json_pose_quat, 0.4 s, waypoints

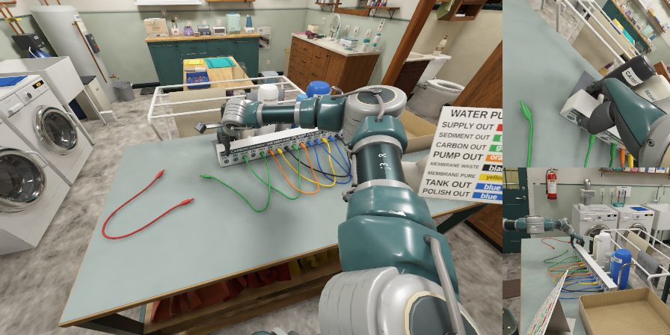R 643 -309 937, 1 0 -100, 97 -23 1, 43, tips 18 27 123, 25 86 126, 7 85 127, -10 43 56, -22 42 50. Base. Head -36 43. Camera 125 -55 1380, 59 -43 -69, -59 -81 0
{"arm": {"position": [0.643, -0.309, 0.937], "rotation": [0.004, 0.784, 0.620, 0.006], "gripper": 0.043, "thumb": [0.018, 0.027, 0.123], "index": [0.025, 0.086, 0.126], "middle": [0.007, 0.085, 0.127], "ring": [-0.010, 0.043, 0.056], "little": [-0.022, 0.042, 0.050]}, "base": [0.000, 0.000, 0.000], "head": [-0.627, 0.749]}

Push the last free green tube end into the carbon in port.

{"arm": {"position": [0.639, -0.306, 0.938], "rotation": [-0.002, 0.782, 0.623, 0.002], "gripper": 0.029, "thumb": [0.019, 0.060, 0.109], "index": [0.022, 0.055, 0.120], "middle": [0.006, 0.055, 0.118], "ring": [-0.010, 0.044, 0.055], "little": [-0.021, 0.042, 0.050]}, "head": [-0.626, 0.749]}
